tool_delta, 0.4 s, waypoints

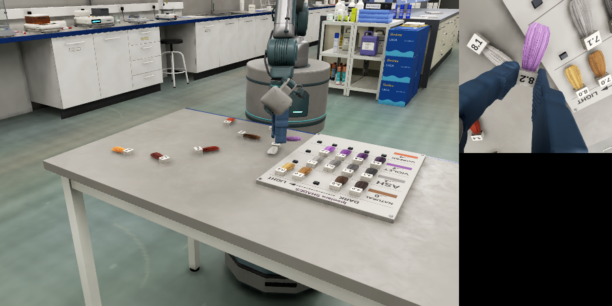R 150 409 1072, 1 100 -9, 13 -10 -99, 25. Base. Camera 478, 0 39 92, 100 0 0

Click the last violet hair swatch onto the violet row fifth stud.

R562494500500505444475 B500500500
